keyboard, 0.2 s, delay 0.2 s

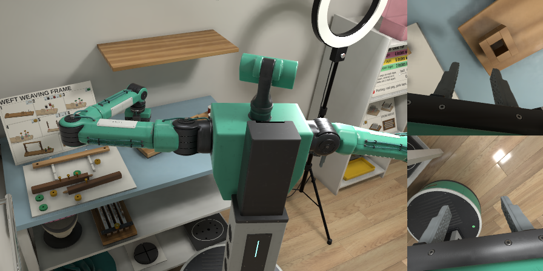R 580 1144 1413, 0 100 0, 100 0 -9, 76. L -246 1031 1454, 0 100 1, 100 0 -5, 48. Base. Camera 1151, 3 58 81, 100 -5 0

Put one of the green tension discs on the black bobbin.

L> a43 f6 s32 q1
